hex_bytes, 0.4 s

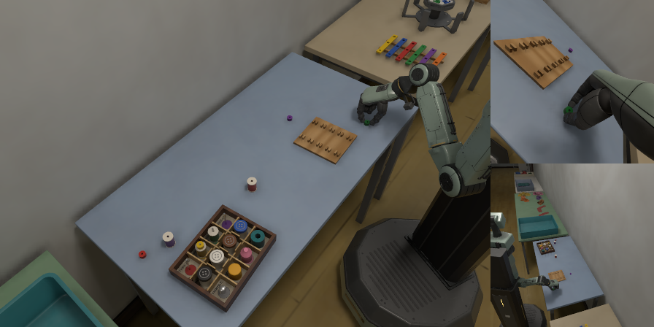R 415 1005 1027, -1 100 0, -89 -1 45, 5, tips 19 39 149, 21 74 151, 8 52 90, -13 49 80. Base. Camera 1025, -3 77 64, 100 4 0

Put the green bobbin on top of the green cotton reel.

94E8916B57FD8057C8FFF80B85C7E081979F7E18017FD7AB8008027BF800800800
